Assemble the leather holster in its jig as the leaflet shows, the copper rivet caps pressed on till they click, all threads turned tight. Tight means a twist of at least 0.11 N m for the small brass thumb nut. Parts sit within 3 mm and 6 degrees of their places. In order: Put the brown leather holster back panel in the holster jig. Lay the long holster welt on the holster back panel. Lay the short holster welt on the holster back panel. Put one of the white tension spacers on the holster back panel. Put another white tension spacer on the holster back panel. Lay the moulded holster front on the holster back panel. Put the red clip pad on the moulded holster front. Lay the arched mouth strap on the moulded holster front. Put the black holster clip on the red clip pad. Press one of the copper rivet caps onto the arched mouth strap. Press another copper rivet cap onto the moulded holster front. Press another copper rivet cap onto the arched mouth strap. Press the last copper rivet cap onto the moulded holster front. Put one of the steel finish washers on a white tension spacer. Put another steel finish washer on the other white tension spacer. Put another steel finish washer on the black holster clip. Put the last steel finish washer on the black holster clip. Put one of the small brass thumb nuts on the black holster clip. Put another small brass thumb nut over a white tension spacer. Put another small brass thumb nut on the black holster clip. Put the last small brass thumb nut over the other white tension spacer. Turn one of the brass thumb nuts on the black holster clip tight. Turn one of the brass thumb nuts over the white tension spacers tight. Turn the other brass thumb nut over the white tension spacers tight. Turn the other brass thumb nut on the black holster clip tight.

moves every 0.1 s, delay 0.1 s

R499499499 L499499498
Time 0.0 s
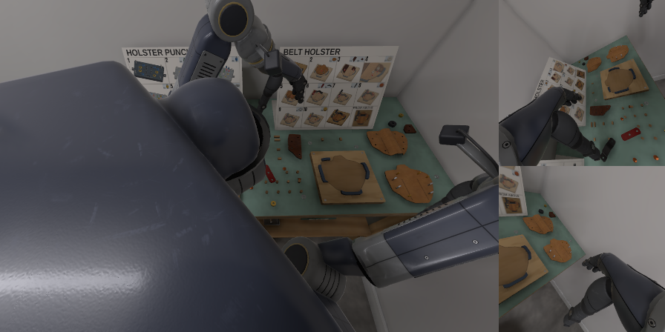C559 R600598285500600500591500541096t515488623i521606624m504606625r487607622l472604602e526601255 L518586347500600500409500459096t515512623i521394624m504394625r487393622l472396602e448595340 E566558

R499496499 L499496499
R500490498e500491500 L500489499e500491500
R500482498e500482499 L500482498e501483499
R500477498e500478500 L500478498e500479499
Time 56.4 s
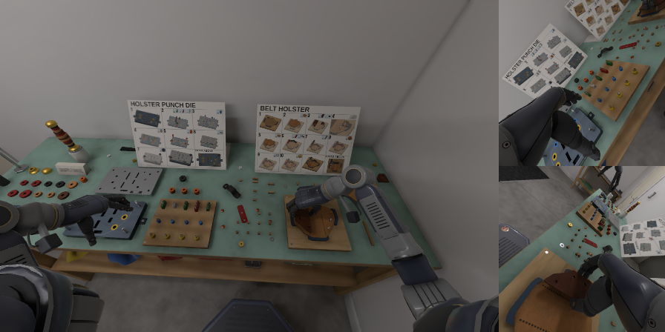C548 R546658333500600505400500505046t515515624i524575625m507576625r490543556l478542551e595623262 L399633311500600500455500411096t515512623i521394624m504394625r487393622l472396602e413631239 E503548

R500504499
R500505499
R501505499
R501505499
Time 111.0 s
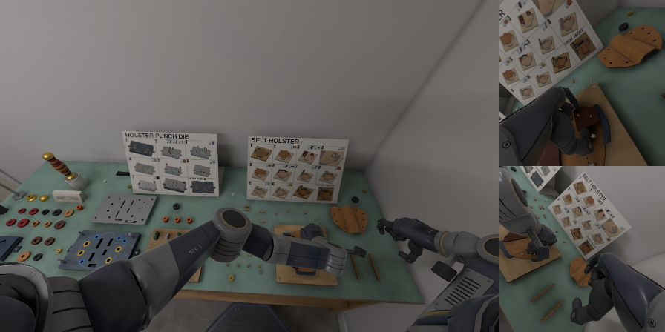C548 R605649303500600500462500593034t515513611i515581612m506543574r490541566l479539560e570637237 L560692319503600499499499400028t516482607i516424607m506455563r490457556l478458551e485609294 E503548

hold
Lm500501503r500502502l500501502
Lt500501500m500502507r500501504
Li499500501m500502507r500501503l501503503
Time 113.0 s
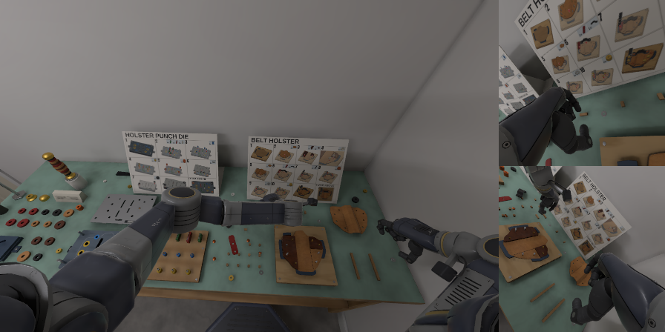C548 R605649303499600500462500593034t515513611i515581612m506543574r490541566l479539560e570637237 L520679347500600500534500406015t517475606i517433607m506457573r490460566l479461559e455607309 E503548

L456500531500488500500t500500501i500499501m500500501r500500501l500500501e478498502
L456499531501488500500e480498501
L456499530501490500500e481497501
L456500530500490500500e484497501
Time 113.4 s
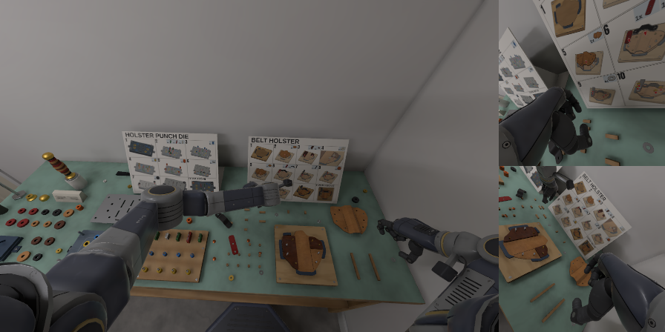C548 R605649303500600500462500593034t515513611i515581612m506543574r490541566l479539560e571637237 L501679361500600500551500414014t517474606i518433608m506456574r490459566l478461559e444606310 E503548

L457500529500489500500e488496502
L462500526500490500500
L469499520500492500500
L481499512501495500500
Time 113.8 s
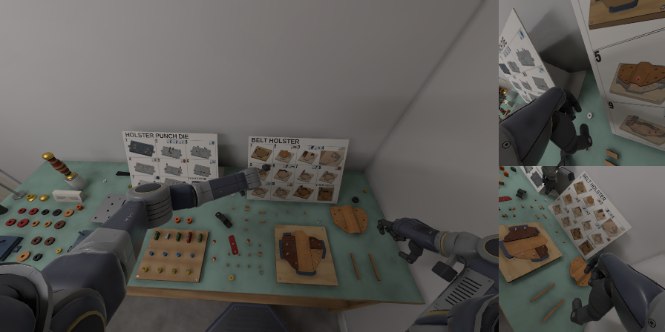C548 R605649303500600500462500593034t515513611i515581612m506543574r490541566l479539560e571637237 L483680374500600500564500423014t517474607i518433608m506457574r490459566l478461559e438605310 E503548

L492499505
L498499500500499500500
hold
hold
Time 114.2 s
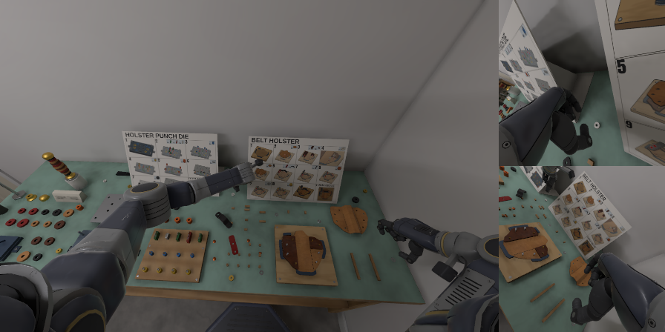C548 R605648303500600500462500593034t515513611i515581612m506543574r490541566l479539560e571637237 L478680378500600500567500426014t517474607i518433608m506457574r490459566l478461559e437604310 E503548

hold
L499511498500497500500
L500522497500493500500
L501528496501493500500
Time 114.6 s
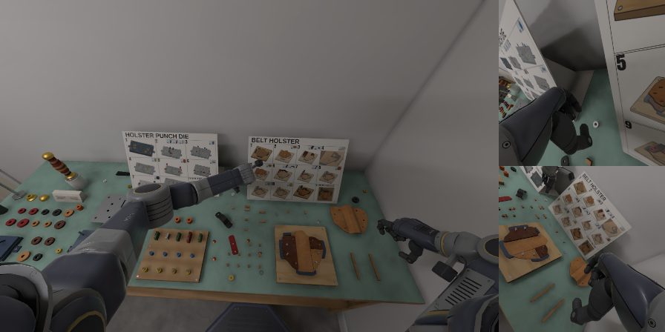C548 R605648303500600500462500593034t515513611i515581612m506543574r490541566l479539560e571637237 L478683378500600499570499429014t517474607i518433608m506457574r490459566l478461559e439605310 E503548

L500529497501495500500
L499525497500497500500
L499518498
L499512499
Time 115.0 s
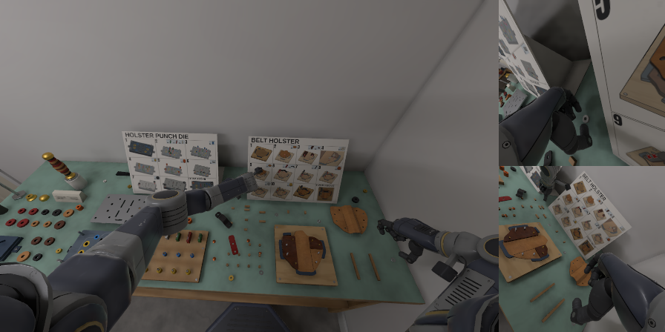C548 R605649303500600500462500593034t515513611i515581612m506543574r490541566l479539560e570637237 L478695377500600500575500434014t517474607i518433608m506457574r490459566l478461559e448609308 E503548

L499508499
hold
hold
Lt500496500i500504501
Lt500495500
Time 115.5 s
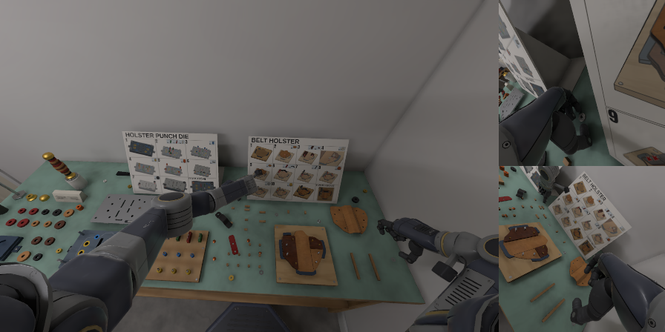C548 R605649303500600500462500593034t515513611i515581612m506543574r490541566l479539560e571637237 L478698377500600500575500434014t517474606i518433607m506457574r490459566l478461559e451610307 E503548

Li500505501
Lt500497500i500505500
Li500505500
Lt500498500i500505500
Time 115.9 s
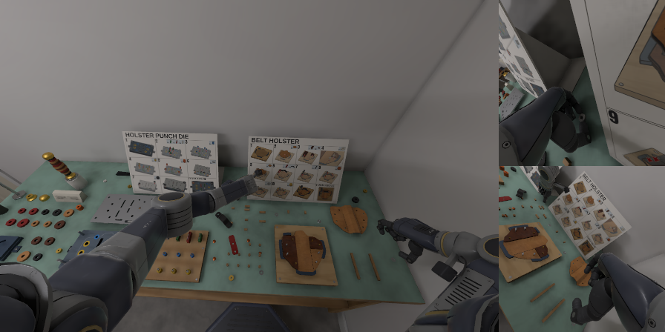C548 R605649303500600500462500593034t515513611i515581612m506543574r490541566l479539560e571637237 L478698377500600500575500434006t517469607i518438608m506457574r490459566l478461559e451610307 E503548

Lt500497500i500504501
Lt500501499i500501500
Lt501498498i501502498m500500498r500500498l501500499
Li501503498m500500497r500500497l501500497
Lt501496499m500500497
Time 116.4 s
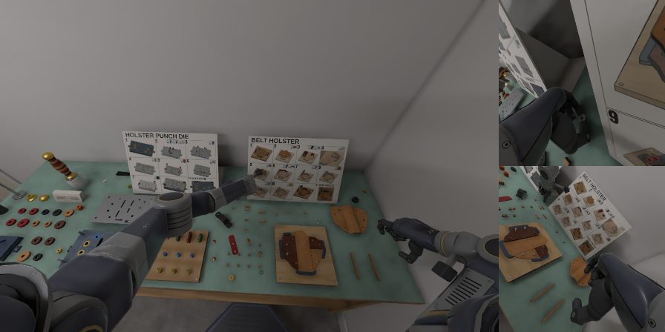C548 R605649303500600500462500593034t515513611i515581612m506543574r490541566l479539560e571637237 L478698377500600500575500434004t517468606i518441607m506457574r490459566l479461559e451610307 E503548

Li500503499m500500497r500500497l501500497
Lm500500497r500500497
Li500504499m500500497l500500498
Lm500500497r500500497l500500498
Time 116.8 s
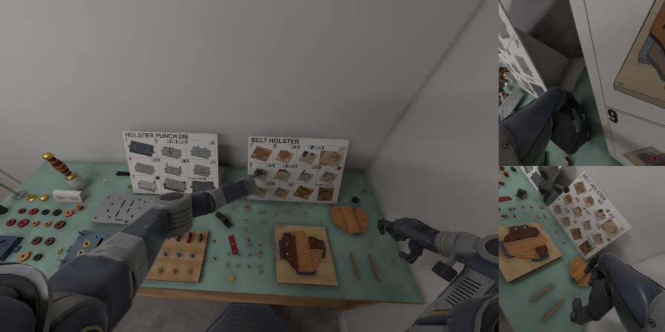C548 R605649303500600500462500593034t515513611i515581612m506543574r490541566l479539560e571637237 L478698377500600500575500433003t518467606i518441607m506457569r490460562l479461556e451610307 E503548

L499497499
L499493499m500499497r500499498l500499498
L499489499e494494504
L499486499e493493505
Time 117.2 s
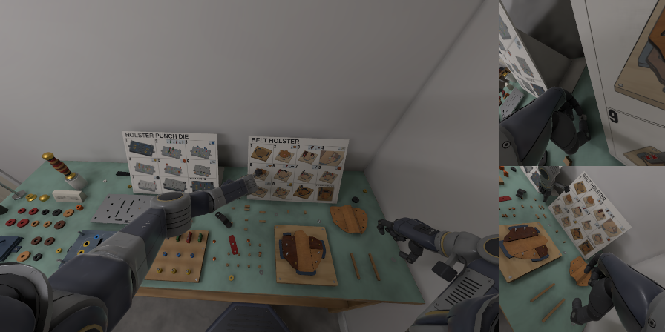C548 R605649303500600500462500593034t515513611i515581612m506543574r490541566l479539560e570637237 L478697377500600500575500433003t518467606i518441608m506456566r490459559l479460553e450610307 E503548

L499478499r500499499l500499499e488494505
L499470499e484493506
L499468499e485491506
L499472499e488491505
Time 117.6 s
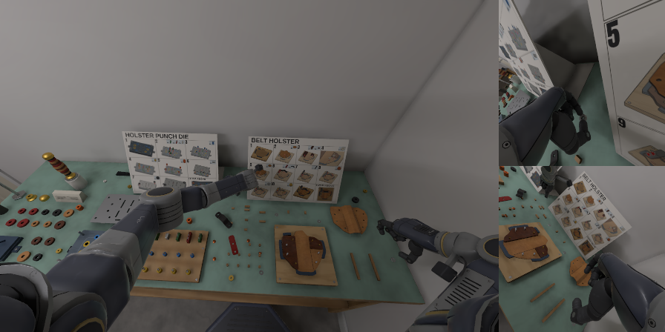C548 R605649303499600500462500593034t515513611i515581612m506543574r490541566l479539560e570637237 L478687377500600500575500434003t518467606i518441608m506456565r490458558l478459552e444607309 E503548

L499483499
hold
L500499499
hold
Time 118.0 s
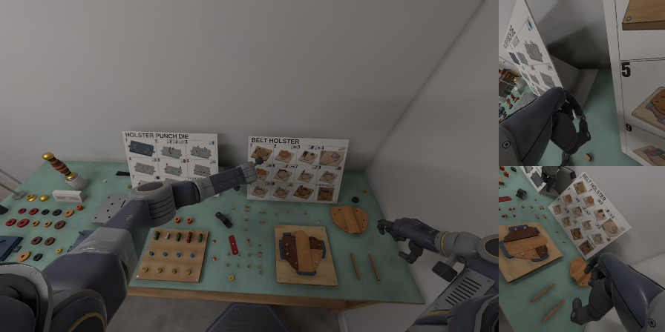C548 R605649303500600500462500593034t515513611i515581612m506543574r490541566l479539560e571637237 L478680377500600500575500433003t518467606i518441608m506456565r490458558l478459552e440604311 E503548

L500499498500501500500
L507500491500505500500
L515500483500510500500
L525499475500517500500
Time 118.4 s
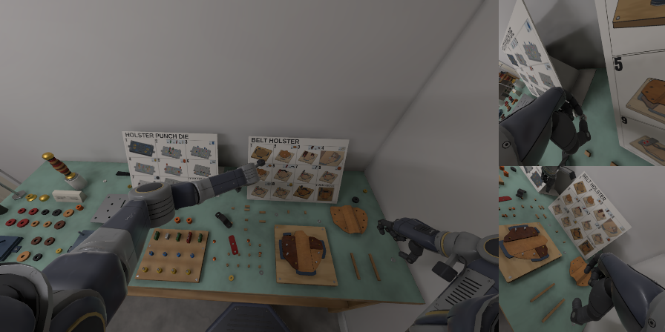C548 R605649303500600500462500593034t515513611i515581612m506543574r490541566l479539560e571637237 L481680374500600500571500429003t518467606i518441608m506456565r490458558l478459552e440605310 E503548

L532499468500522500500t499498499i501504498
L536500464500525500500e494503497
L538500463500526500500e498500499
L539500463500526500500e501500500
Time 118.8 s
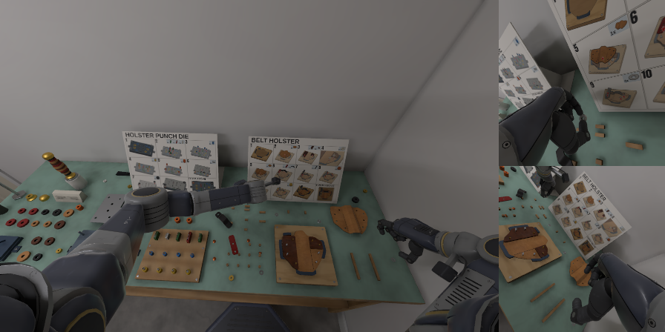C548 R605649303500600500462500593034t515513611i515581612m506543574r490541566l479539560e571637237 L496680361500600500543500410003t517467606i519441608m506456565r490458558l478459552e436607308 E503548

L538500462500526499500e503501500
L538500462500526499500e506500501
L538499463500526500500e510499502
L538499463500526500500e512498503
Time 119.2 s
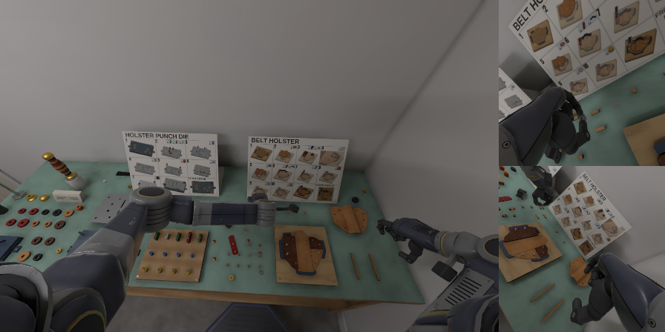C548 R605649303500600500462500593034t515513611i515581612m506543574r490541566l479539560e571637237 L513680344500600500504500400003t517467606i519441608m506456565r490458558l478459552e438607309 E503548

L538499463500526500500e514497503
L538499463500526499500e517497503
L538499463499526499500e519496503
L538500463499525500500e522495503
